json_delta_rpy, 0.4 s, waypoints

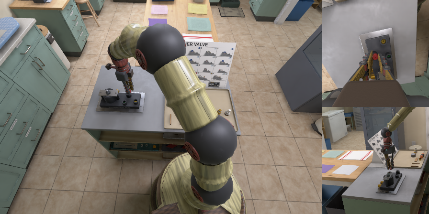R 643 169 121, -1 -1 -100, -86 52 1, 18. Camera 45 173 861, 49 -17 -86, -32 -95 0

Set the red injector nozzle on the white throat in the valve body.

{"arm": {"position": {"x": 11.3, "y": 10.3, "z": -13.6}, "rotation": {"roll": 0.4, "pitch": -0.5, "yaw": -0.1}, "grip": 0.10}}
